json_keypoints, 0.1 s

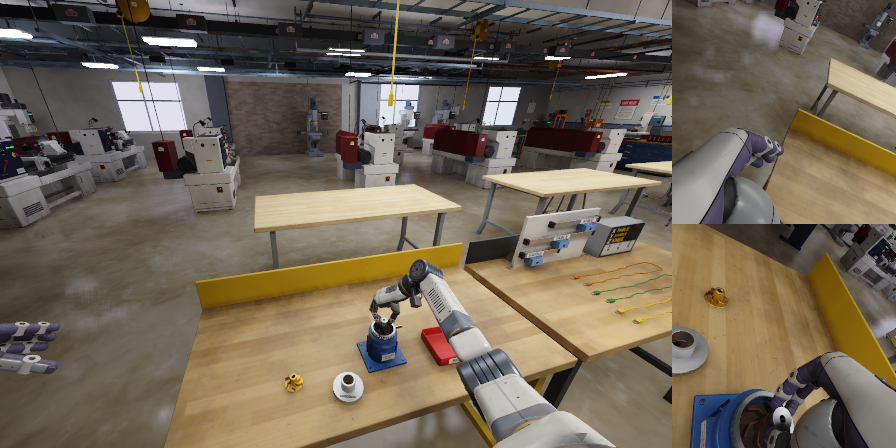R 564 -554 1016, 0 -1 -100, 81 58 0, 16, tips 17 30 124, 24 61 125, 6 63 125, -10 42 57, -22 42 51. L 611 144 1314, 9 -81 -58, -97 -20 14, 96, tips 15 12 123, 21 -106 124, 4 -106 125, -13 -107 122, -28 -104 102. Base. Camera 124 -52 1643, 75 -53 -40, -57 -82 0
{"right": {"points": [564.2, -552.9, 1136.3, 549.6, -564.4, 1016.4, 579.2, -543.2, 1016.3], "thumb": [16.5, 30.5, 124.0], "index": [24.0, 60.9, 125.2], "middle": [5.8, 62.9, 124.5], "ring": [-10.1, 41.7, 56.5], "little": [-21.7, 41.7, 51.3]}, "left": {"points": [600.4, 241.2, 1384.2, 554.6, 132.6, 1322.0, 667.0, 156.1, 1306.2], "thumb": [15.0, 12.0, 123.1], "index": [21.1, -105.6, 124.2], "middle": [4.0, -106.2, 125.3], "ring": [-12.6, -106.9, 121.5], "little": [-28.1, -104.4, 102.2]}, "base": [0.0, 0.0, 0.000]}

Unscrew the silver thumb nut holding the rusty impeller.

{"right": {"points": [565.5, -555.4, 1136.7, 558.1, -563.3, 1016.7, 572.9, -548.1, 1016.7], "thumb": [14.8, 46.5, 119.0], "index": [22.9, 54.1, 123.0], "middle": [5.4, 56.3, 122.5], "ring": [-10.5, 41.5, 56.8], "little": [-21.2, 41.2, 51.5]}, "left": {"points": [601.7, 240.5, 1383.8, 555.8, 131.9, 1321.6, 668.2, 155.5, 1305.7]}, "base": [0.1, 0.0, 0.000]}
